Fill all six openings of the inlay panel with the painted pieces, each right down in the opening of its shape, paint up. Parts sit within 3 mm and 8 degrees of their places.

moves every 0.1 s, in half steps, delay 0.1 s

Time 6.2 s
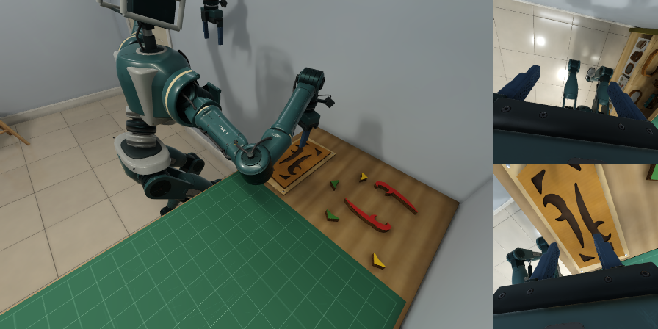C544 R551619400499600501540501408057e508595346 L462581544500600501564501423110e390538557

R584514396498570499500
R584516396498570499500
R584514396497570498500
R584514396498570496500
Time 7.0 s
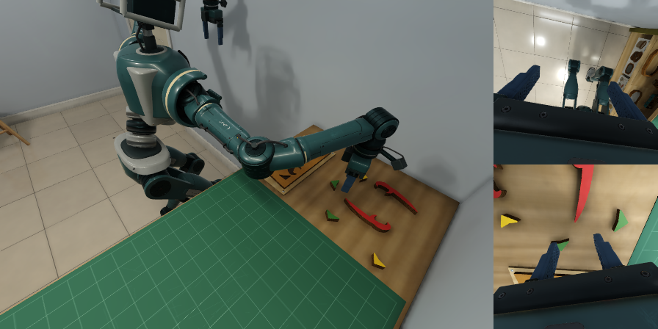C544 R584626357499600501443501418057e512589348 L462581544500600501564501423110e390538557

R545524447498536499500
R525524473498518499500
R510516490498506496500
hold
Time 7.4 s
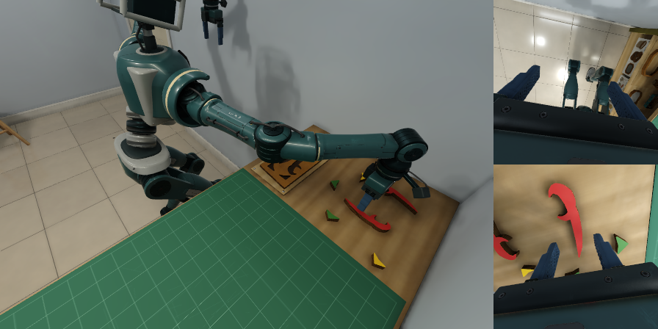C544 R593631345499600501422500437057e520584356 L462581544500600501564501423110e390538557

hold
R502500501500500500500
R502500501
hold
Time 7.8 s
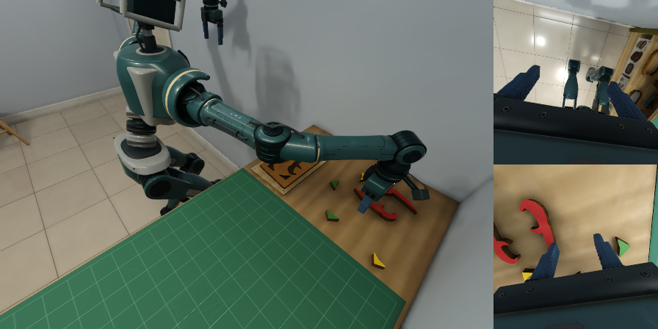C544 R594632344500600500422500438057e520584356 L462581544500600501564501423110e390538557

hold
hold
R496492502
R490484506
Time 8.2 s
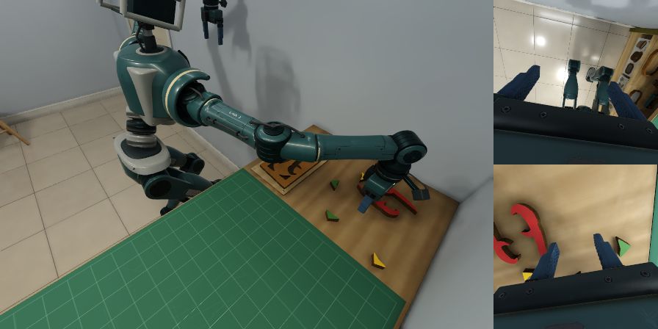C544 R594632345500600500422500438057e520584356 L462581544500600501564501423110e390538557

R474484513
R460492521
R460498521
R470500515
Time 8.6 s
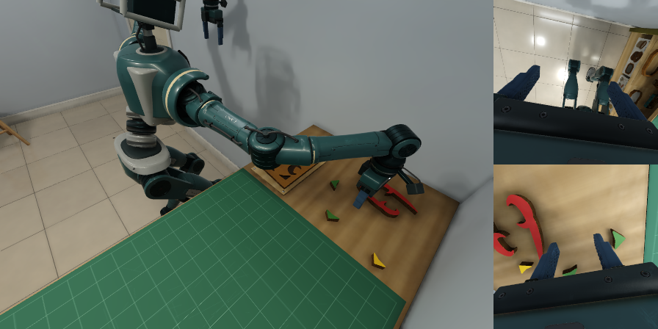C544 R589629347500600500422500438057e515587351 L462581544500600501564501423110e390538557

R484500507
hold
hold
hold
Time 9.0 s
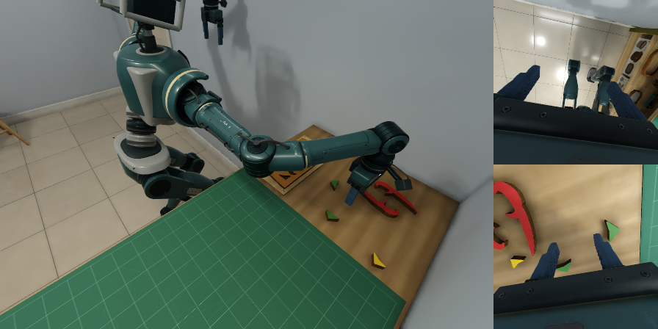C544 R585629349500600500422500438057e511589348 L462581544500600501564501423110e390538557

B502498501
B506492502
B512484504
B518476506
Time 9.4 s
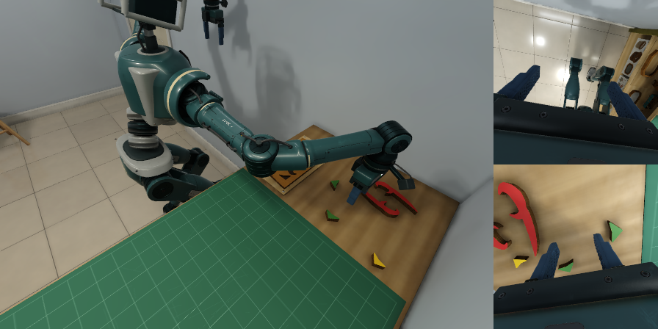C544 R586629349500600500422500437057e513589348 L463581544500600501564500423110e391538557

B522471508
B524469508
R500500500 B523470508
B520473507
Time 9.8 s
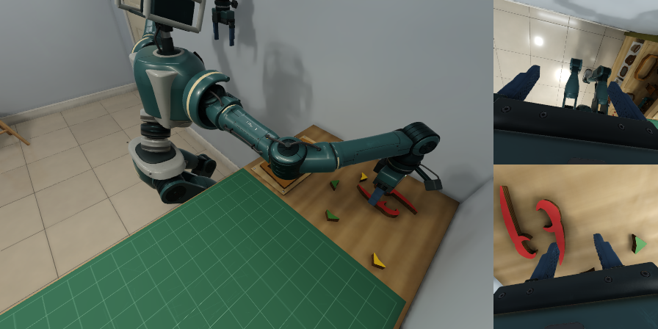C544 R604629349500600500423500436057e529589347 L477581541500600501566501425110e402538553

B515479505
B510488503
hold
hold
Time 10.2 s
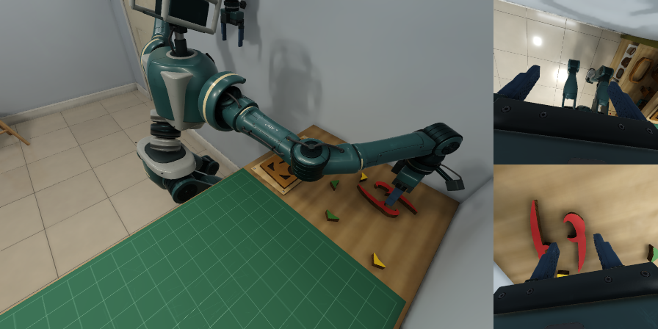C544 R615629350500600500424500435057e542589346 L485581540500600501567501426110e412538550

hold
hold
hold
hold
